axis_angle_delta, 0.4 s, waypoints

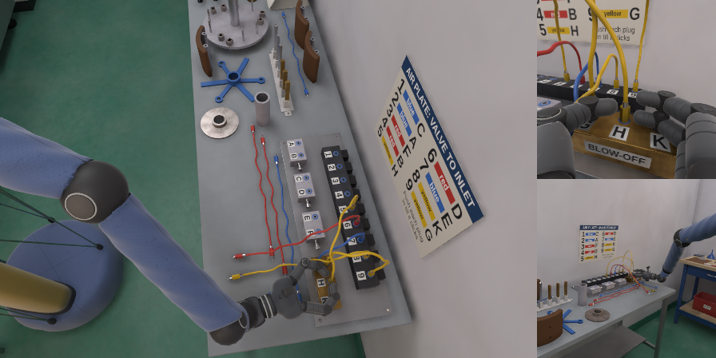R -35 -1265 70, 49 -87 -6, -87 -49 0, 22, tips 0 -23 159, 15 22 160, -15 21 160. Base. Camera -252 -1130 1041, 46 7 -88, 13 -99 -1

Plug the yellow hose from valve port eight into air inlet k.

position: -3.6 6.5 2.3; rotation: 0.88 0.47 0.00 9.9; gripper: 2.2; thumb: 0.0 0.1 0.0; index: 0.0 0.0 0.0; middle: 0.0 0.0 0.0
base: 0.0 0.0 0.0
